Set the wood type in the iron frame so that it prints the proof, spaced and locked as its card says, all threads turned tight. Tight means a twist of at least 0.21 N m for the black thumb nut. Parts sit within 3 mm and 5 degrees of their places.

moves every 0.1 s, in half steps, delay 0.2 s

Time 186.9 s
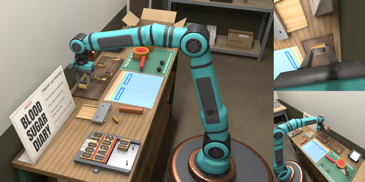C535 R434715577500600500404500527044

R599488373
R586492364
R570494354
R560496349
R550498346
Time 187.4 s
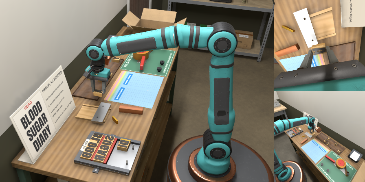C535 R456712552500600500404500527044

R545498343
R541498341
R543498342
R545500343
R548502345
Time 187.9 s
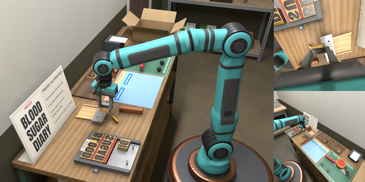C535 R466712520500600501404500527044

R556504347
R561508351
R562514361
R559522375
R548532406
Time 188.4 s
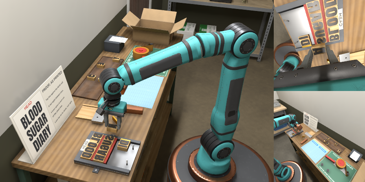C535 R478713488500600501404500527044

R535536437
R519528467
R507518486500500500500
R503508495
hold
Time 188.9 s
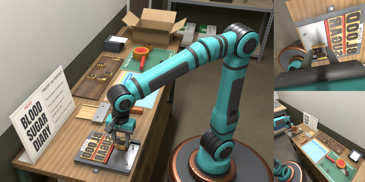C535 R486720471500600500404500527044

R502500501
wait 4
R501498503
hold
hold
R501502503
R501510503
R502522501
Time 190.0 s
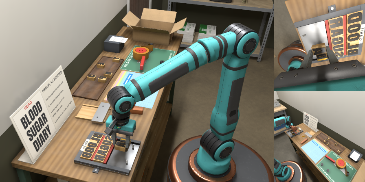C535 R486721471500600500404500527044

R502532501
R502534501
R502530501
R503520504
R504510506
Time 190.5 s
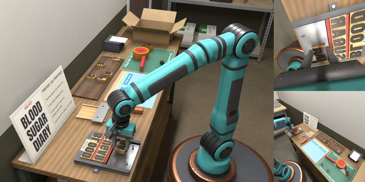C535 R486726471500600500404500527044

hold
R502500505
hold
R503500504
hold
hold
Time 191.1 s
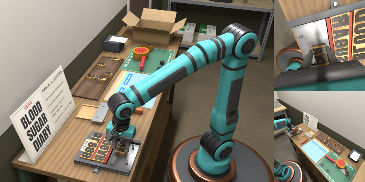C535 R486729472500600500404500526044

R503500504500500500510
R503500504500500500504
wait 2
R502494501
R502490501
R504480502
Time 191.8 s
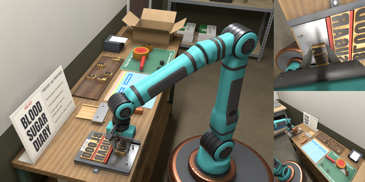C535 R486729472500600500404500527048

R504470502
R500458513
R494452538
R488452575500500500507
R482460614
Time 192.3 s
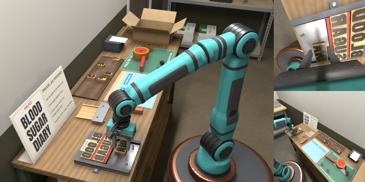C535 R486725472500600500404500526048

R480470640
R477482655
R475488658
R476492661502502501500
R476492661
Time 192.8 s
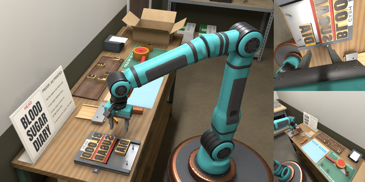C535 R482717495500600499404500526055

R476494661
R474496660
R474498660
R474498660
R477498659
